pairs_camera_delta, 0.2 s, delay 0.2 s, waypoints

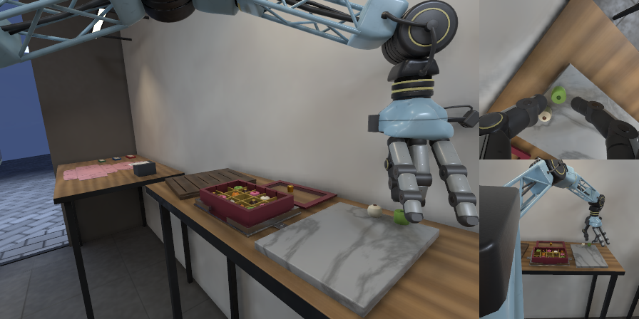R 306 67 439, 5 99 16, -28 17 -95, 34, tips 0 -29 176, 30 124 157, 0 28 178, -30 124 157. Camera 232, -6 -98 -18

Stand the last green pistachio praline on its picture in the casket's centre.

position x=+0 y=+5 z=+1 rotation rx=+0.0 ry=+0.0 rz=-0.1 grip=-1 thumb thumb_x=+0 thumb_y=+0 thumb_z=+0 index index_x=+0 index_y=+0 index_z=+1 middle middle_x=+0 middle_y=+0 middle_z=+0 ring ring_x=+0 ring_y=+0 ring_z=+0
